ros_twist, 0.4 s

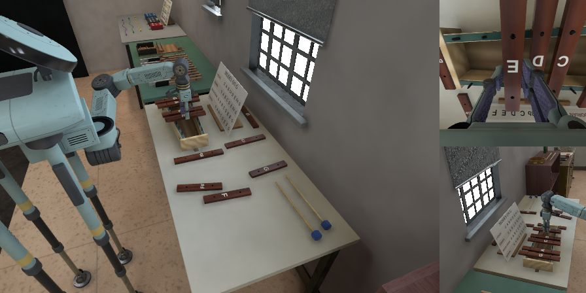R 645 189 119, 0 0 -100, 17 98 0, 31. Base. Camera 243 -872 819, 38 68 -63, 87 -50 -1

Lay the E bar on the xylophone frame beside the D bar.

twist: {linear: {x: 0.001, y: 0.001, z: -0.004}, angular: {x: 0.00, y: 0.00, z: 0.00}}
gripper: {position: 0.000}
cmd_vel: {linear: {x: 0.000, y: 0.000}, angular: {z: 0.000}}
